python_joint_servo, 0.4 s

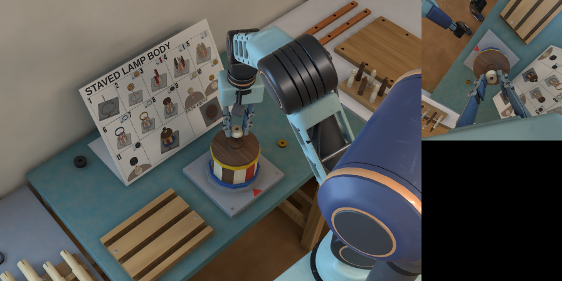R joints -33 25 -50 116 25 48 -1, 456 -68 1006, 4 -2 -100, 50 87 0, 31. Torso joints 394. Base. Camera -162 518 2028, 48 -39 -78, -62 -78 1
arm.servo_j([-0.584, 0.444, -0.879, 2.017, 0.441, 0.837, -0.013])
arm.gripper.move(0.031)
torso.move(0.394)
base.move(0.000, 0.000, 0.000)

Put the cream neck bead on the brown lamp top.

arm.servo_j([-0.541, 0.487, -0.830, 2.039, 0.493, 0.778, -0.054])
arm.gripper.move(0.021)
